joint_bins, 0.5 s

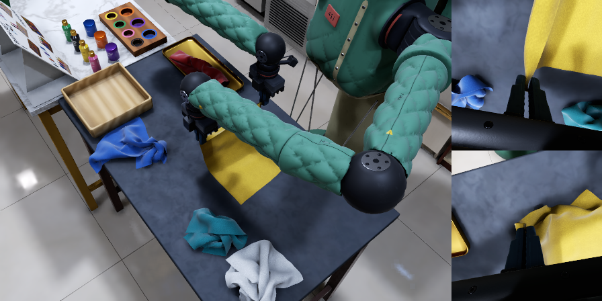R joints 96 29 -102 141 -94 80 -75, 422 1 123, 0 1 -100, -12 99 1, 2. L joints 100 33 -106 115 93 -77 -93, 667 32 123, 0 0 -100, -11 99 0, 7. Torso joints 627. Base. Camera 992 712 1104, -30 -50 -81, -86 51 0

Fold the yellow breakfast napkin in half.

124 136 118 130 116 124 124 6 121 120 126 122 122 131 132 14 127 128 128 128
